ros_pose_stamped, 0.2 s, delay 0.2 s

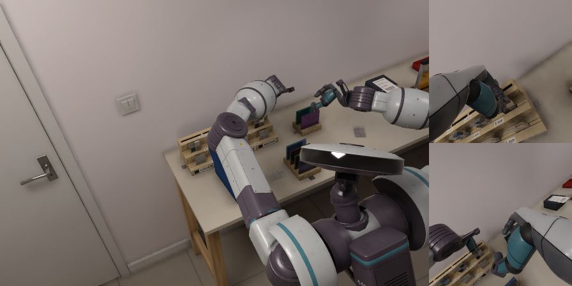R 715 -306 303, 55 59 -59, 70 -71 -7, 33, tips 24 21 137, 24 95 138, 8 54 93. L 934 -160 143, 1 12 -99, -100 -2 -1, 3, tips 22 -44 153, 30 -67 155, 6 -68 155. Base. Camera -408 534 1361, 70 -23 -67, -41 -91 -11
right_pose: {position: {x: 0.7151, y: -0.3063, z: 0.3034}, orientation: {x: -0.830, y: -0.323, z: -0.409, w: 0.199}}
right_gripper: {position: 0.0328}
right_thumb: {thumb_x: 0.0235, thumb_y: 0.0213, thumb_z: 0.1369}
right_index: {index_x: 0.0236, index_y: 0.0949, index_z: 0.1383}
right_middle: {middle_x: 0.0080, middle_y: 0.0542, middle_z: 0.0927}
left_pose: {position: {x: 0.9343, y: -0.1597, z: 0.1435}, orientation: {x: -0.714, y: 0.697, z: 0.039, w: 0.046}}
left_gripper: {position: 0.0032}
left_thumb: {thumb_x: 0.0219, thumb_y: -0.0438, thumb_z: 0.1528}
left_index: {index_x: 0.0300, index_y: -0.0668, index_z: 0.1547}
left_middle: {middle_x: 0.0064, middle_y: -0.0680, middle_z: 0.1547}
base: {forward: 0.0000, left: 0.0000, turn_left: 0.000}

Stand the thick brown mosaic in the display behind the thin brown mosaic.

right_pose: {position: {x: 0.7149, y: -0.3063, z: 0.3024}, orientation: {x: -0.831, y: -0.323, z: -0.408, w: 0.199}}
right_gripper: {position: 0.0327}
right_index: {index_x: 0.0238, index_y: 0.0950, index_z: 0.1386}
right_middle: {middle_x: 0.0080, middle_y: 0.0542, middle_z: 0.0928}
left_pose: {position: {x: 0.9328, y: -0.1574, z: 0.1367}, orientation: {x: -0.715, y: 0.698, z: 0.019, w: 0.025}}
left_gripper: {position: 0.0000}
left_thumb: {thumb_x: 0.0243, thumb_y: -0.0586, thumb_z: 0.1479}
left_index: {index_x: 0.0292, index_y: -0.0568, index_z: 0.1505}
left_middle: {middle_x: 0.0066, middle_y: -0.0624, middle_z: 0.1522}
base: {forward: 0.0002, left: -0.0001, turn_left: 0.000}
